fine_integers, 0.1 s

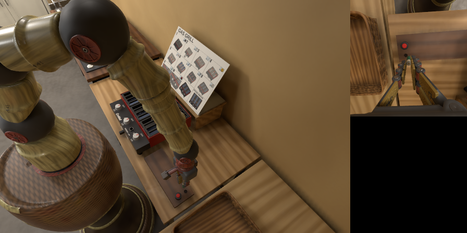R 324 -357 119, 1 -1 -100, 24 97 -1, 11. Base. Camera 79 -542 946, 45 43 -78, 69 -72 0
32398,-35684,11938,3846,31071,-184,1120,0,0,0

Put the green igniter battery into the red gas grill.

32768,-30588,16300,3848,31115,-105,0,-2,6,-2
